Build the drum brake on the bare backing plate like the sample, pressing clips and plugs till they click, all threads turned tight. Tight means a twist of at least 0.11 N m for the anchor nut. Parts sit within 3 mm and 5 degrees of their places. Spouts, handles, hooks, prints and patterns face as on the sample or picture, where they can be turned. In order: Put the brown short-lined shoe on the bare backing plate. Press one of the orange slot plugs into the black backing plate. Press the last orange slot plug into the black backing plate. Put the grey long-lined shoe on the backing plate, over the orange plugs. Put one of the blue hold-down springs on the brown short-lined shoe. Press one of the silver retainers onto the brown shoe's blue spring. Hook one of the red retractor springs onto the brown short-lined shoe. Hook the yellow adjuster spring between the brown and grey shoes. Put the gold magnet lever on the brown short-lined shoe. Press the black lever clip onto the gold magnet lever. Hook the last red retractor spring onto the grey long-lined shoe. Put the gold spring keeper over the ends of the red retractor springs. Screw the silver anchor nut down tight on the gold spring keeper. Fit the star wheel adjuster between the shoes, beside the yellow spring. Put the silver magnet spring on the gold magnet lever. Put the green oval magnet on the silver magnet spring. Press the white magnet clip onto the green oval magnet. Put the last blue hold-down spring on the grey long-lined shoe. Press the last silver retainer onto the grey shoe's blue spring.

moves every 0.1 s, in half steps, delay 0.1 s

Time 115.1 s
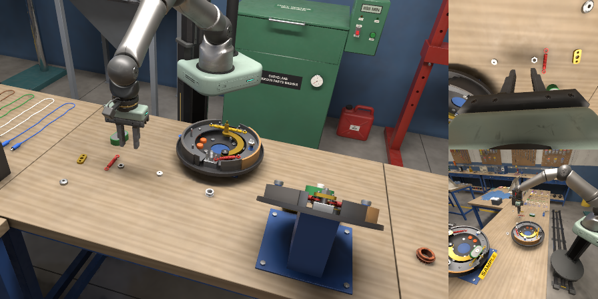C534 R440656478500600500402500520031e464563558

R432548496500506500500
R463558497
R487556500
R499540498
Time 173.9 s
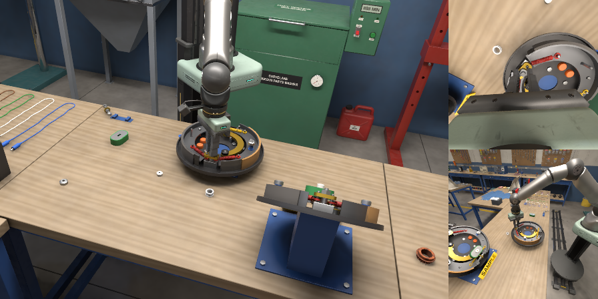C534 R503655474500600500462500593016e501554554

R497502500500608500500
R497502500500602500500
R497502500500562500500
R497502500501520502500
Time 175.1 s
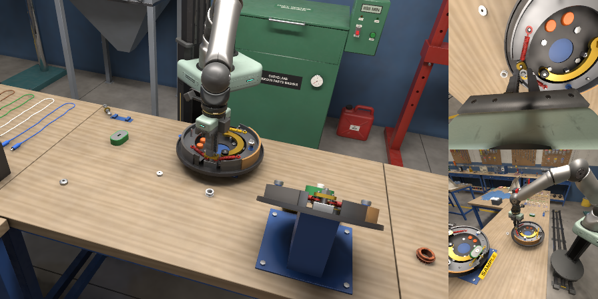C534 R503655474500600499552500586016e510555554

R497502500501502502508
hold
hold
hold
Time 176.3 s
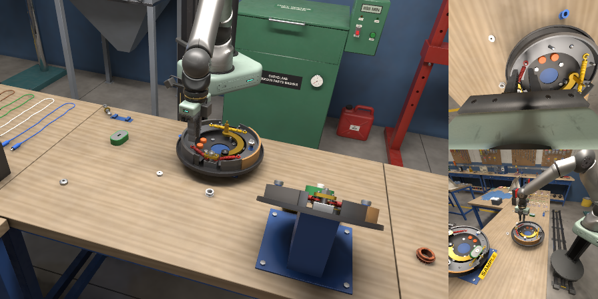C534 R487650488500600499538501592021e503545562

R421500571500476500500
R421500568502476499500
R422500570503476500500
R421500571501476502500
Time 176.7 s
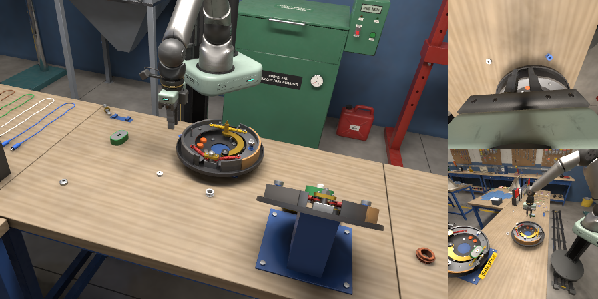C534 R469650503500600499520500598021e493538571

R421500571500476500500
R420500570500476500500
R420500570501476502500
R422500570501476502500e457488537
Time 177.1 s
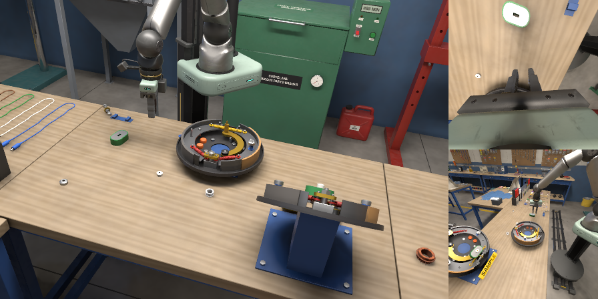C534 R451650519500600499501501600021e485533579

R421500571500476500500
R421500571500476500500
R422500570502476499500
R421500571502476499500
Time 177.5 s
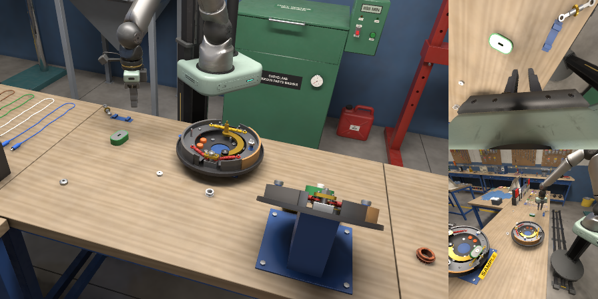C534 R434650535500600499482501598021e476531587

R421504571501476502500
R422510570501476502500
R423518567500478500500
R428532564500478500500
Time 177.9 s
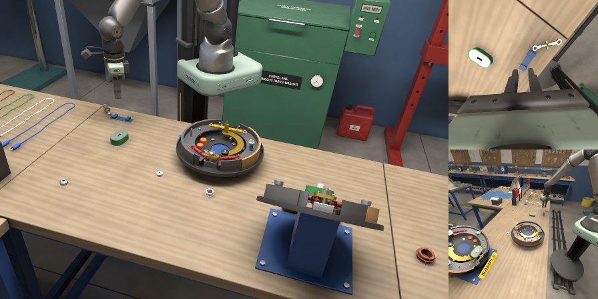C534 R416652551500600500465500594021e467531594

R437544556501480502500
R454550539501486502500
R472552523500492500500
R488542511
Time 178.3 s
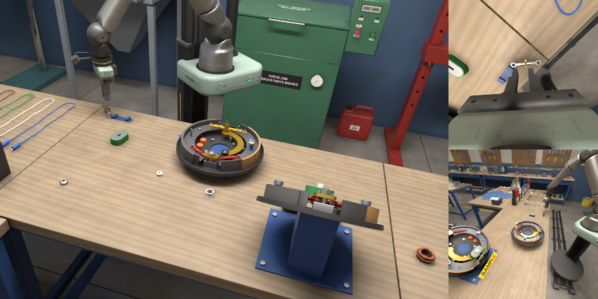C534 R404662562500600500453500588021e456536596

R498526504
R500510500
R500504500
R500500500
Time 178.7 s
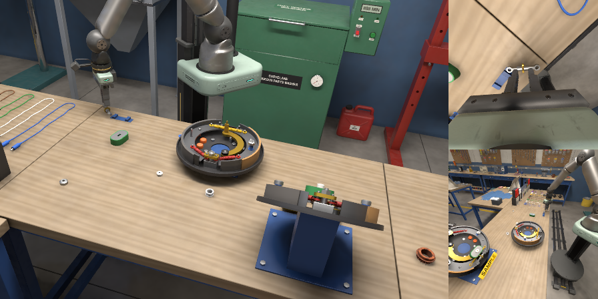C534 R403667563500600500452500588021e452539594

hold
hold
hold
R500512500
R503524500e484512499
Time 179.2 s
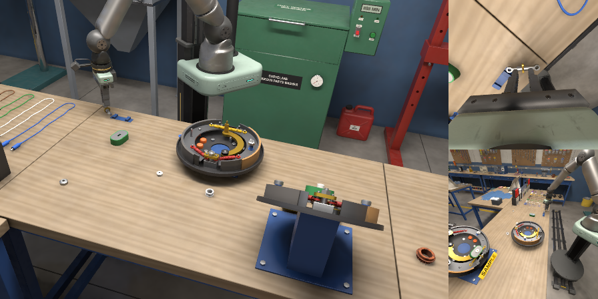C534 R403667563500600500452500588021e452539594

R503524500
R500516500
R499510498
hold
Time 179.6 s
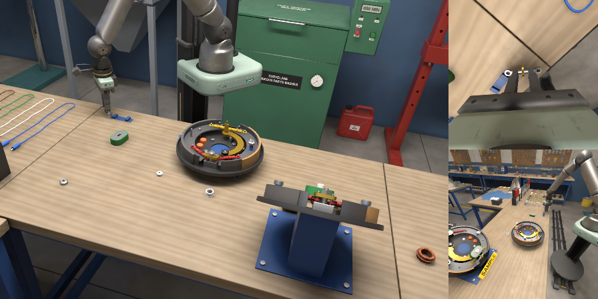C534 R403672563500600500452500588021e449541594

hold
R501502502500500500479
hold
hold
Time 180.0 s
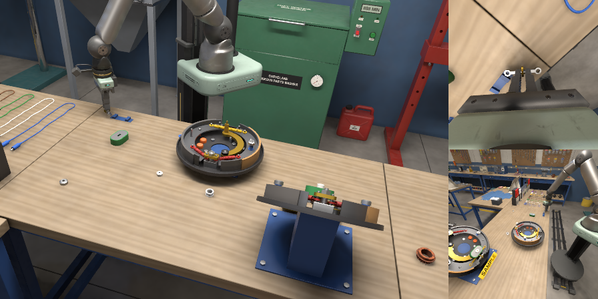C534 R403672563500600500452500588003e449542594

hold
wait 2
R502482499
R506460498500498500500
R524436492500496500500
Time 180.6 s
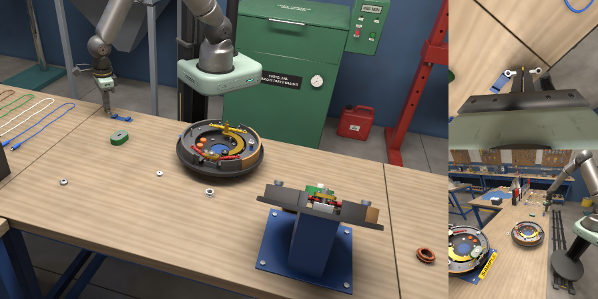C534 R403670563500600500452500588003e450541594

R542422483500492500500
R565430477500486500500
R583448471500482500500
R595464467500482500500
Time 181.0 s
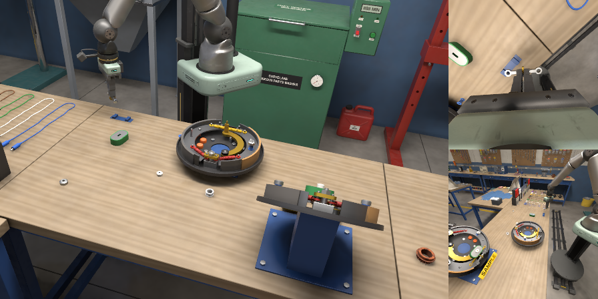C534 R412655559500600499447500585003e462531598

R598476464502482499500
R598486464502480499500
R600492463500480500500
R601496465499480498500
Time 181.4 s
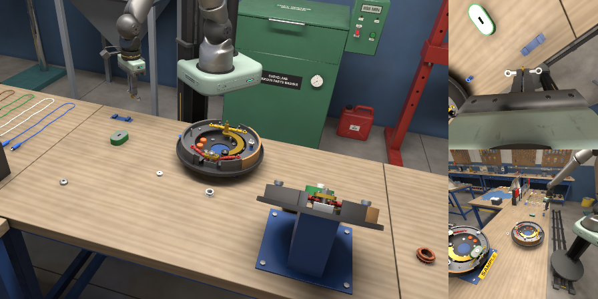C534 R434649552500600500435500576003e474525600

R601498465499480498500
R600500463500480500500
R600500463500478500500
R601500465500480500500e524498492
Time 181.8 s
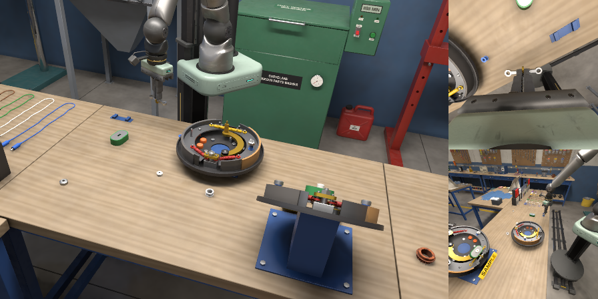C534 R457649544500600500424500565003e483523599

R601498465500480500500
R600498463500480497500
R600500463500480497500
R599502466500480500500
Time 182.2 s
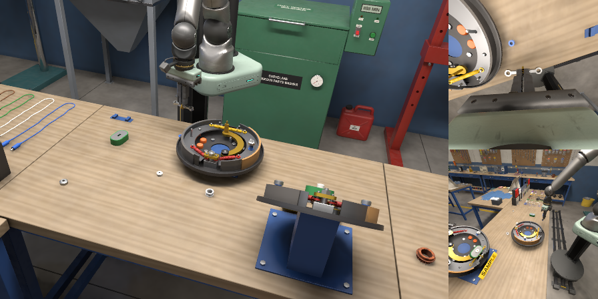C534 R479649536500600500414500551003e489523596

R601500465500480500500
R600500463499480498500
R592500466499480498500
R579502472500484500500
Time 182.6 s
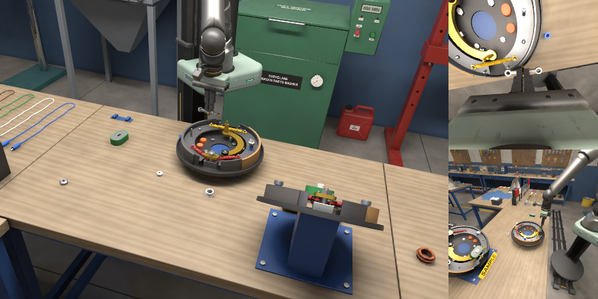C534 R502649528500600500407500538003e495525590

R563508478500488500500
R538514487500492500500
R516514495
R505508496
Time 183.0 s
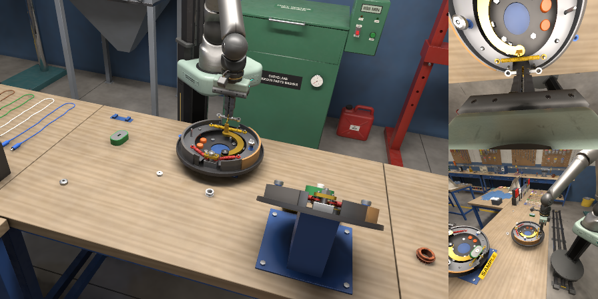C534 R516651523500600500404500528003e500528585

hold
R500500500
hold
hold
R500500500485500504500
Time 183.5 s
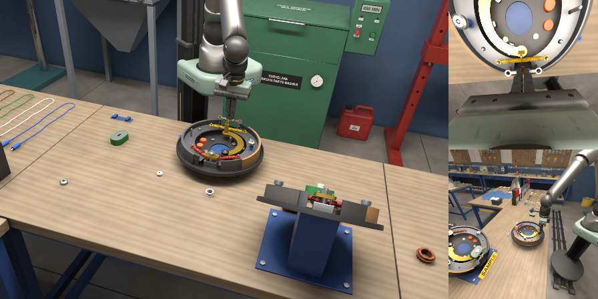C534 R517652523500600500404500528003e500528584

R500500500473500507500
R501502504478498507500
R501508502490498503500
R500512500496500501500
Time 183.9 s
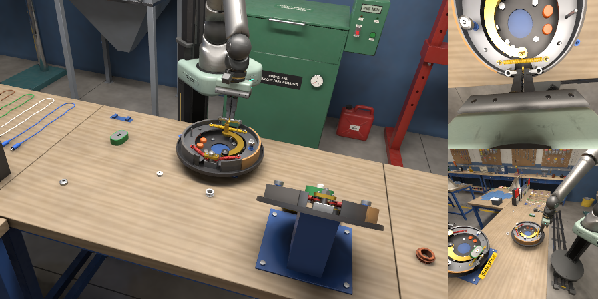C534 R517653523496599486404500527003e504526588

R500512500
R500512500
R499512498
R500516500
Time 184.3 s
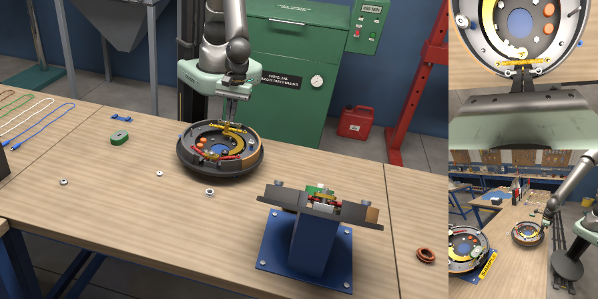C534 R517655523496599484404500527003e505527587

R500520500
R500514500
hold
hold
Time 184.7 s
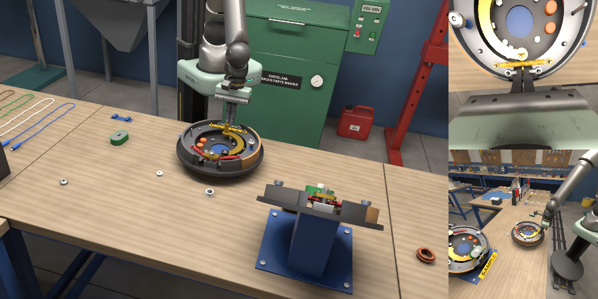C534 R517658523496599484404500527003e505528584

R500502503500500500510
R500502503500500500507
hold
R500502500
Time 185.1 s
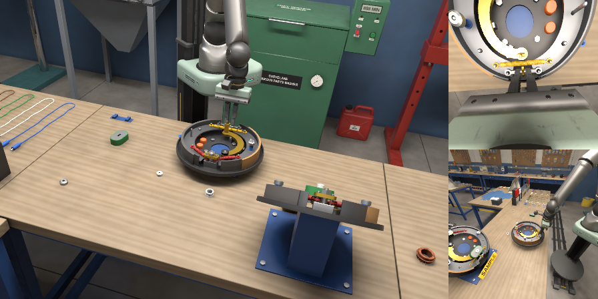C534 R517658523496599484404500527009e505528585

hold
hold
R500484500
R499466496
R497444482502500499500
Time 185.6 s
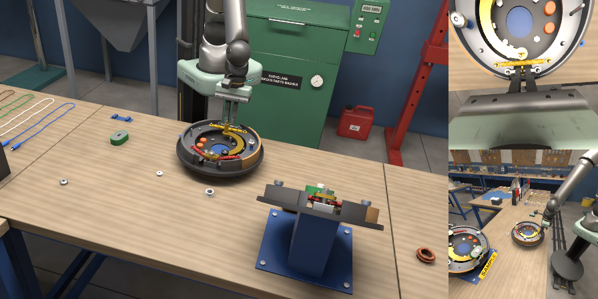C534 R517656523496599484404500527009e505527586

R493434463504500499532e477490519
R486452438504500499500
R481480414506500498500
R482498402506500498500
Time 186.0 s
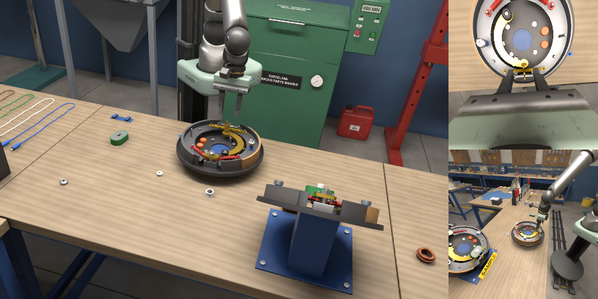C534 R514645512496599487404500527041e501526588

R480500403506500498500
R480500403506500498500
R479502401504500499500
R480502403504500499500
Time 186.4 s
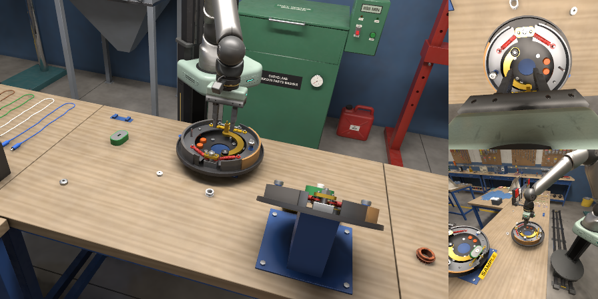C534 R510644490498600492404500527041e498536572

R480502403506500498500
R479508401506500498500
R480516403504500499500
R483530410503500498500
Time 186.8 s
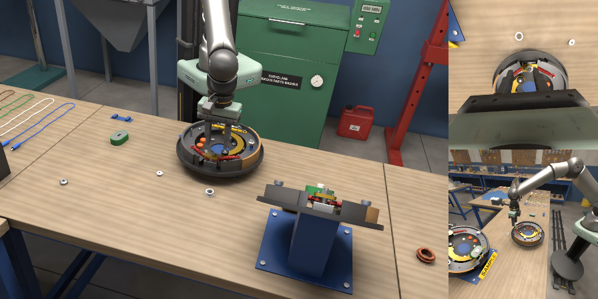C534 R505646468499600498404500527041e496553556

R486548421503498498500
R491570447
R497582475
R498572491
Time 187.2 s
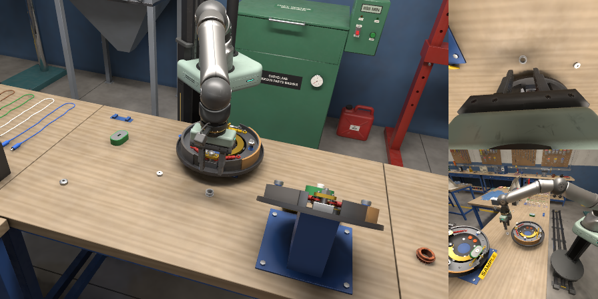C534 R503659454500600501404500526041e497577542

R499558496
R499540498
R500524500
R500510500
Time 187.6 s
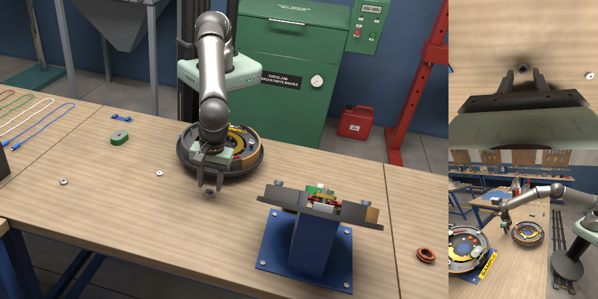C534 R503670454500600500404500526041e497584540

R500502500
hold
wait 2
R500512500
R500524500
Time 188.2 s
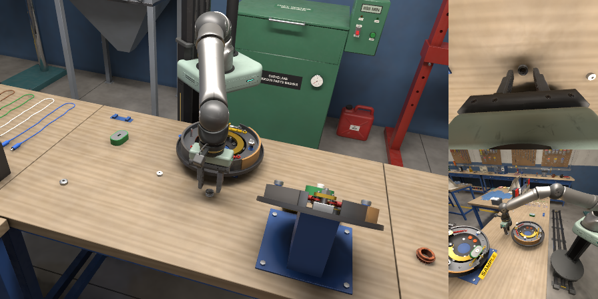C534 R503671454500600500404500526041e497584540

R500524497
R500518497
R500510500
Re492502499
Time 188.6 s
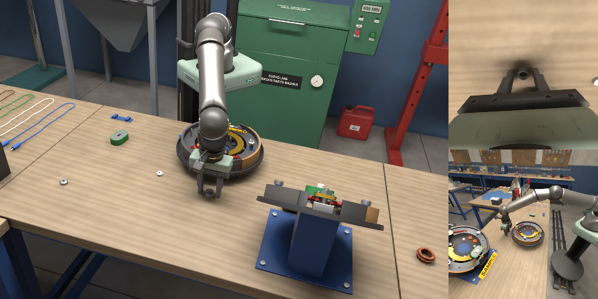C534 R503676453500600500404500526041e497588539

hold
hold
hold
R500500500500502500460
R500500500500502500460
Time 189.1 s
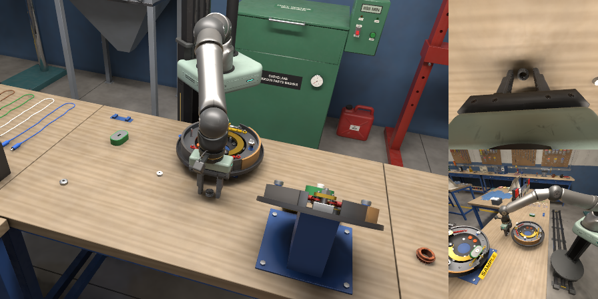C534 R503676453500600500404500526041e496588539

R500500500500500500464
hold
hold
hold
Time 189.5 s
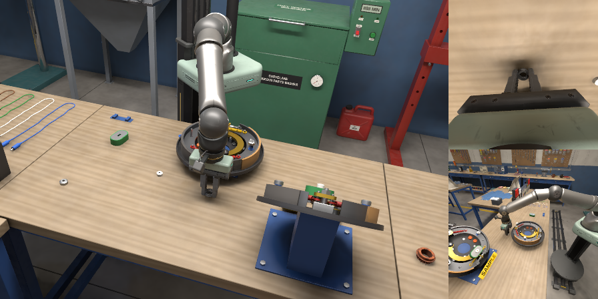C534 R503676453500600500404500527021e496588539

R500484500
R501462502
R502434509
R503416520
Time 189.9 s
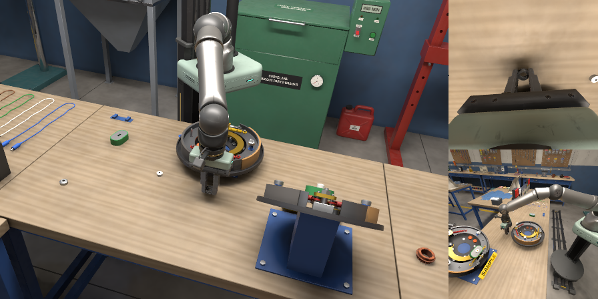C534 R503672454500600500404500527021e496585540

R507412537
R511420554
R514436572
R516452585
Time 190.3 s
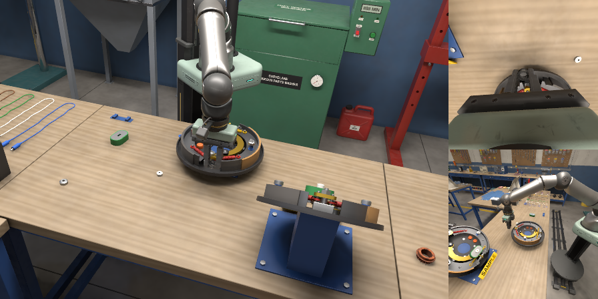C534 R504654461500600499404500527021e495566547

R519470593
R519484596
R518494598
R520498600
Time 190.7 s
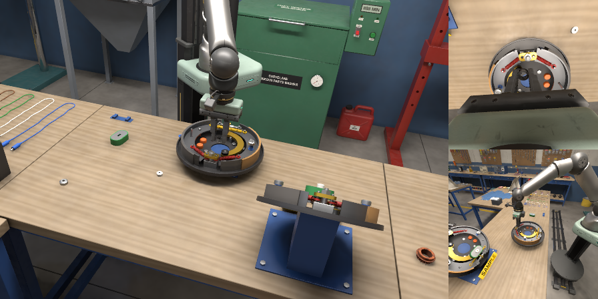C534 R508646482500600499404500527021e496546562

R520500597e501450559
R518500591
R512500576
R511500559
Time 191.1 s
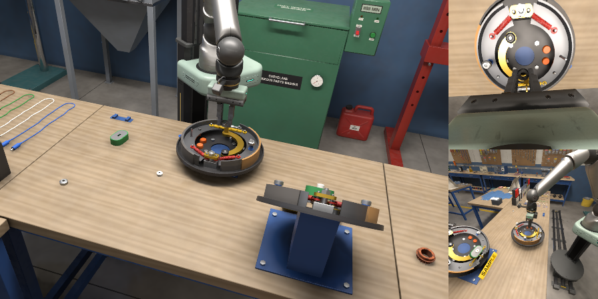C534 R512646503500600499404500527021e497534575

R507502540
R505500524
R503500510
hold
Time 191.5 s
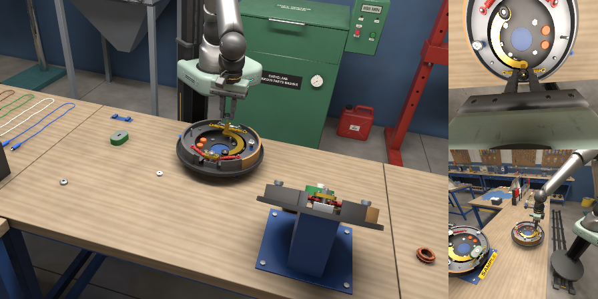C534 R514646513500600500404500527021e498530581

hold
R500500500500502500500
hold
hold
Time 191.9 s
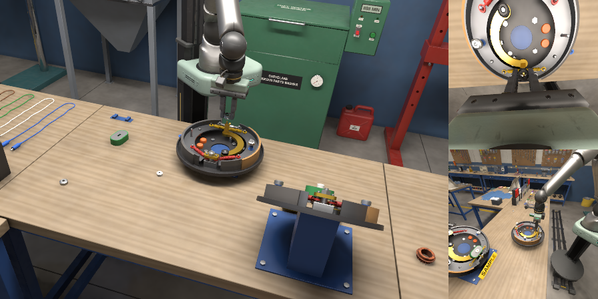C534 R514646513500600500404500528021e498530581

R499504498
R499510498
R500514497
R502512499
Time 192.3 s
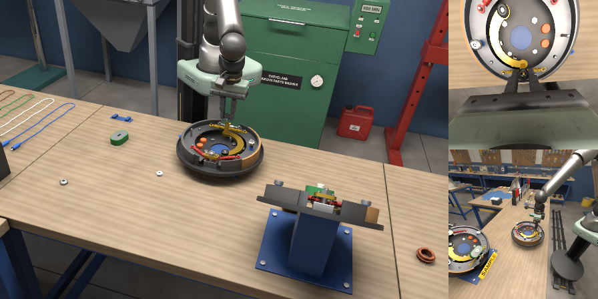C534 R514647513500600500404500528021e498530581

R500510500
R500512500
R500520500
R500528500
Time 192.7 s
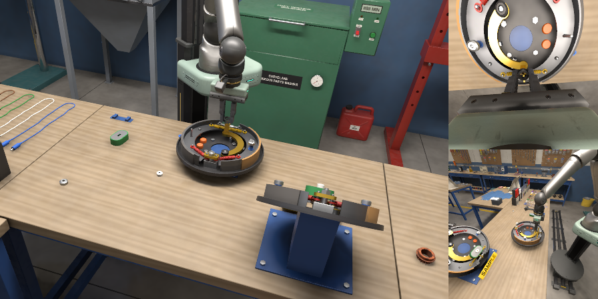C534 R514650513500600500404500528021e498531579

R500530500
R500530500
R500530500
R500528500
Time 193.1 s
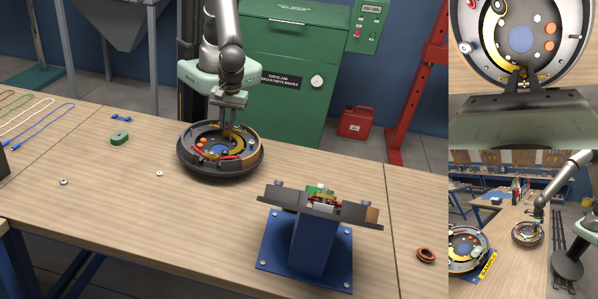C534 R514657513500600500404500528021e498534575

R500516500
hold
R500502500
hold
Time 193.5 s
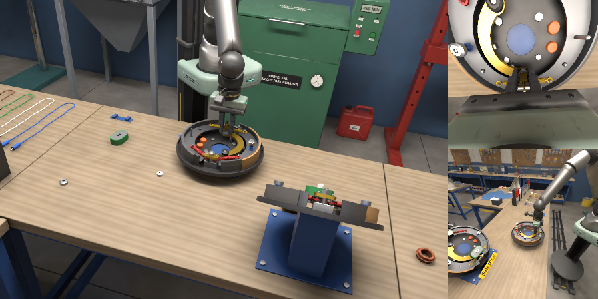C534 R514660513500600500404500528021e498536573

hold
R500502500500500500510
R500502500500500500508
hold
hold
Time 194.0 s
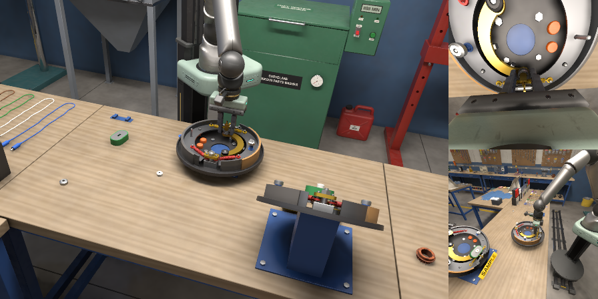C534 R514660513500600500404500528029e498536573

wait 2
R500486500
R498468501
R493438500
R480418500500502500531
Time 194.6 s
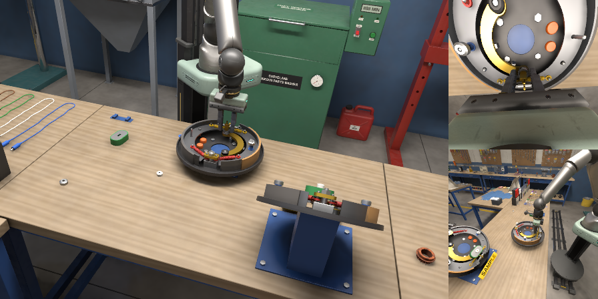C534 R514657513500600500404500528029e498534575

R445434503
R412462503500504500500
R395484503500506500500e458494517
R391496504
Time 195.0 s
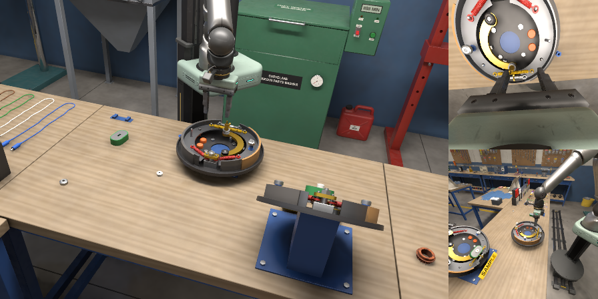C534 R502643513500600500405500530060e494528584

R391502504500504500500
R392502503500506500500
R391500504501506502500
R389500505501504502500
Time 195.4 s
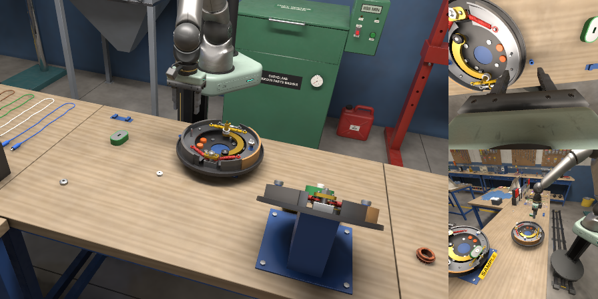C534 R478643514501600499406501533060e485529586

R392500505500506500500
R392500505500506500500
R391504504500504500500
R394510504500504500500
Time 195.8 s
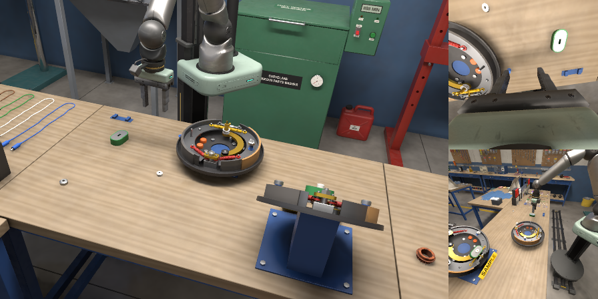C534 R453643515500600500407501537060e476532586

R396522505500506503500e447530489
R404538504500506503500
R431564501
R460584500
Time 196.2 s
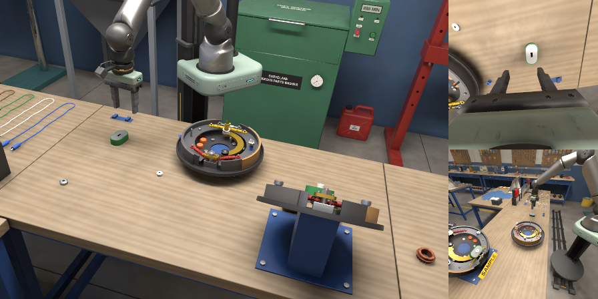C534 R430648516500600500409500541060e464538583

R483582500500500500500
R496568501
R502546499
R502528499
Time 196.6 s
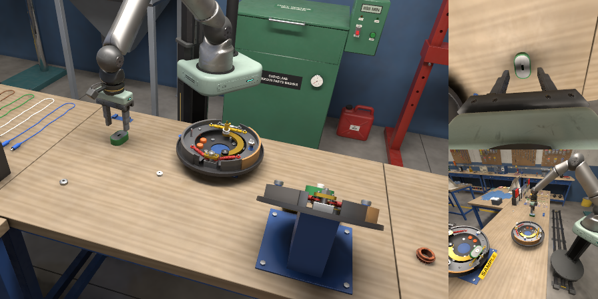C534 R425665516500600500409500541060e457547577

R501512502
hold
R500500500
hold
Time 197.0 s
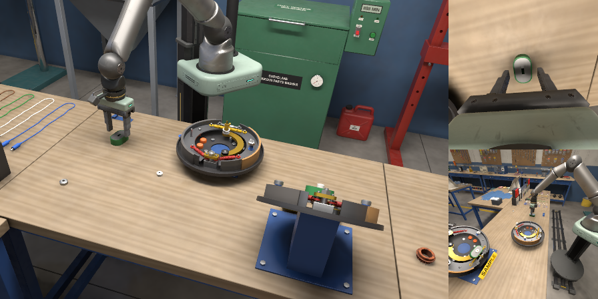C534 R425669516500600500409500541060e457549575

hold
R502516499
R502530499
R500530500
R500520500
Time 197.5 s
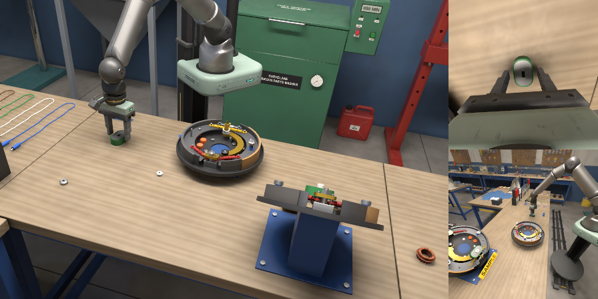C534 R425673516500600500409500541060e456551574

R500510500
hold
R500500500500502500460
R500500500500502500460
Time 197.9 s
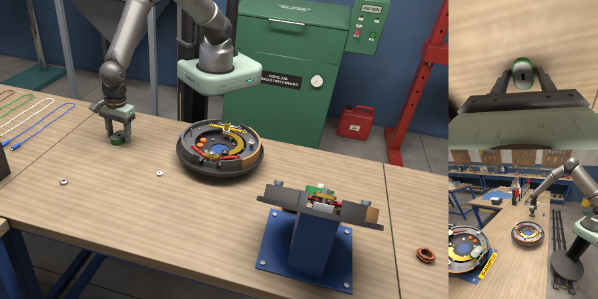C534 R425675516500600500409500541060e455552573

R500500500500500500460
R500500500500500500490
R500500500500500500490
R500500500500500500490
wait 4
R500482500
R503460500500498500500
